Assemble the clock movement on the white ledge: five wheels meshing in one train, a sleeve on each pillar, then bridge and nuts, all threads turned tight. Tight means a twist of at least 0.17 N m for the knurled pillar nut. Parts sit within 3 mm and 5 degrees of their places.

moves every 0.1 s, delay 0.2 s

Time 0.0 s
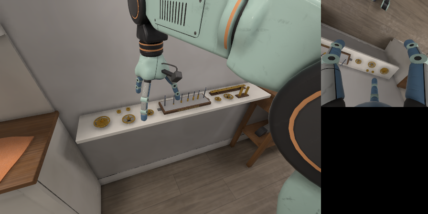C539 R493569341500600500403500477142t500418647i571541647m429541647e537518268

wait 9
R500500499t500501500i499500500m501500500
R501500495t500512500i490494500m510494500
R502500492
R502500491t500511500i491495500m509495500
R502500491t500507499i491495499m509495499
Rt500506500i491495500m509495500
Rt500505500i491495500m509495500
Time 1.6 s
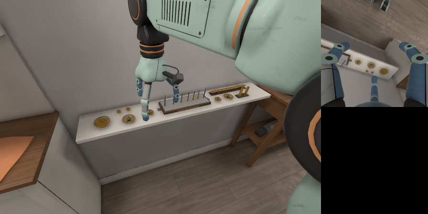C539 R494569338500600500403500477123t500431647i560535647m440535647e539517264

R500500500t500506500i490494500m510494500
Rt500507500i490494500m510494500
Rt500508500i490494500m510494500
Rt500508500i490494500m510494500 B502499500
Rt500508500i490494500m510494500 B509496502
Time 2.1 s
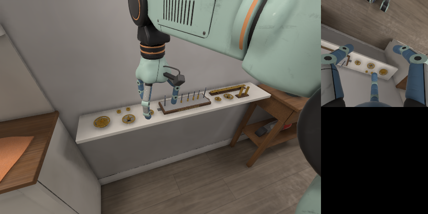C539 R494569337500600500403500477094t500441647i546526647m454526647e540517264

Rt500508500i490494500m510494500 B519491504
Rt500508500i489494500m511494500 B529486505
Rt500511500i489494500m511494500 B538481506
Rt500512500i495497500m505497500 B545478508
Rt500512500i495497500m505497500 B551475509
